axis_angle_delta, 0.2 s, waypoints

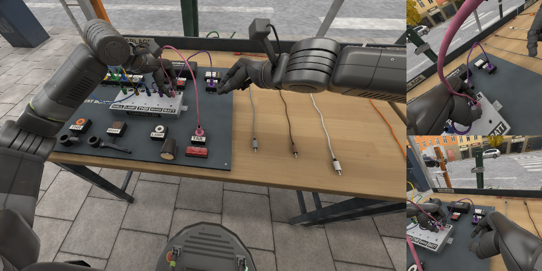R 518 10 130, 0 67 -74, 100 0 0, 2, tips 15 35 124, 16 59 125, 6 44 74, -10 40 66, -22 39 59. L 560 177 73, -6 -22 -97, -97 26 0, 10, tips 15 -29 124, 15 -64 125, 6 -44 74, -10 -40 66, -21 -39 59. Base. Camera 149 11 419, 57 9 -82, 12 -99 -2

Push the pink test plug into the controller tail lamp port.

right position: 0.0 0.0 0.0; rotation: -0.78 0.58 -0.23 0.4; gripper: 0.1; thumb: 0.0 0.0 0.0; index: 0.0 0.1 0.0; middle: 0.1 0.0 0.0; ring: 0.0 0.1 -0.1; little: 0.0 0.0 0.0
left position: 0.0 0.0 0.0; gripper: 0.1; thumb: 0.0 -0.7 0.0; index: 0.0 0.5 0.0; middle: 0.0 0.0 0.0; ring: 0.0 0.0 -0.2; little: 0.0 0.0 -0.1
base: 0.0 0.0 0.0
